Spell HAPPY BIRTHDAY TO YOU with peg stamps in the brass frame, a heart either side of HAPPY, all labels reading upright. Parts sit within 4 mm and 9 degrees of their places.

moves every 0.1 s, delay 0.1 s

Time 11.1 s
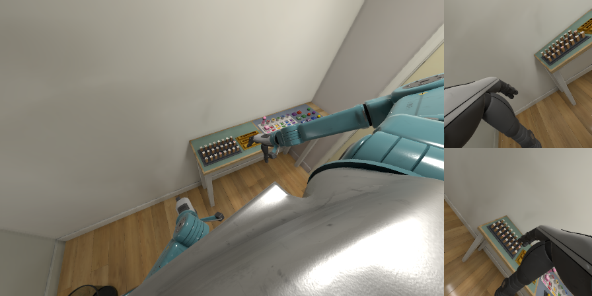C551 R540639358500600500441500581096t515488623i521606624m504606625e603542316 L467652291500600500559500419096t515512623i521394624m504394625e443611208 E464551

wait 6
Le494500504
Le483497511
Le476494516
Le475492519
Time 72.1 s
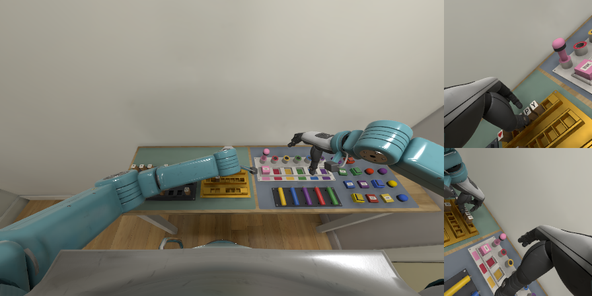C553 R565604320500600500470500595096t515488623i521606624m504606625e628560249 L504635331500600501501501400008t515469624i516436625m507455563e434590284 E500553

L452487501i499499500m500500506
L444495501m500500503e448493491
L442499501m499500502e447490487
L441500501499500500500m499500502e448488483
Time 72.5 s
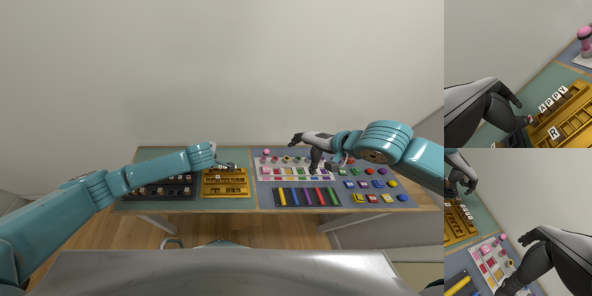C553 R566604320500600501470500595096t515488623i521606624m504606625e628560249 L484630332500600501501501400011t515471624i515435625m507456569e417588283 E500553

L441500501e449486480
L441500501m500500502e452483478
L442501501m500500502e455481476
L443502501m500500502e459479475
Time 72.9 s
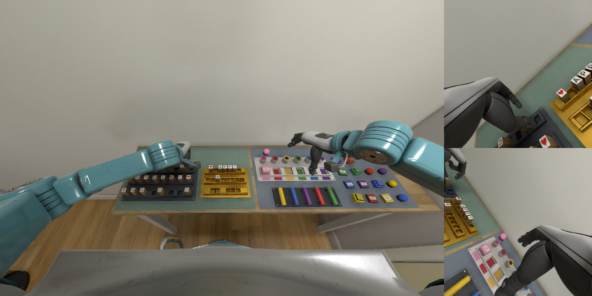C553 R566604320500600500470500595096t515488623i521606624m504606625e628560248 L459630332500600500501500400011t515471624i515435625m506456571e396582275 E500553

L446505501m500500502e464479476
L455513501m500500502
L466520501
L482521500
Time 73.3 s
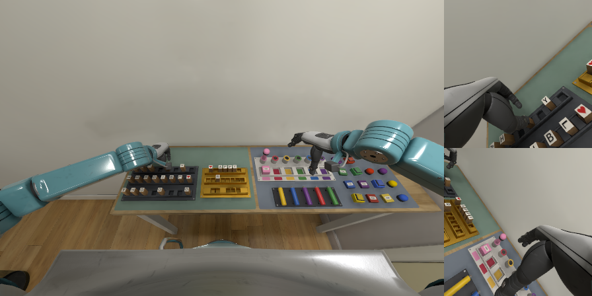C553 R566604320500600501470500595096t515488623i521606624m504606625e628560249 L438634332500600500501500400011t515471624i515435625m506457573e381574265 E500553

L494519500
L500514500
L500510500
L500505500
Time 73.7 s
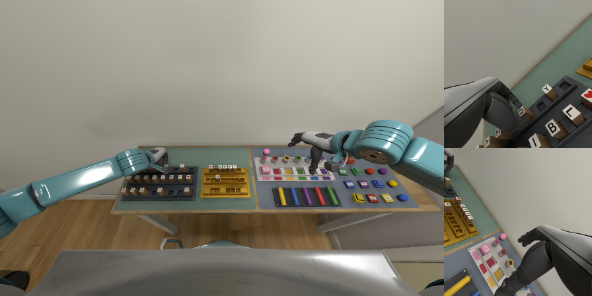C553 R566604320500600500470500595096t515488623i521606624m504606625e628560249 L435641332500600500501500400011t515471624i515435625m506457574e380575262 E500553

hold
hold
L501501500t500497500i500502500
Lt500495500i500504500
L500500500
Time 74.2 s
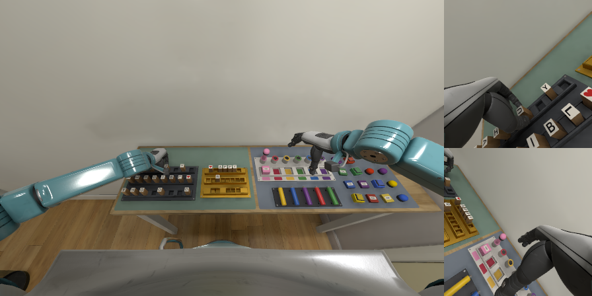C553 R566604320500600500470500595096t515488623i521606624m504606625e628560249 L435642332500600500501500400009t515470624i515436625m506457574e381575262 E500553

L500498500t500495500i501504500
L500493500t500496500i501504500
L500488500t500498499i500502499
L500478500500502500500t500494498i500507498m500500498
